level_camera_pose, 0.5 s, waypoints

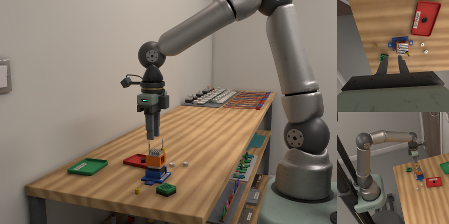R -44 263 985, 0 100 0, 36 0 93, 28. Camera 414, 0 20 98, 100 0 0
R489566496500600500536500593028

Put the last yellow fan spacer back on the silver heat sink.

R479589478500600500536500593028
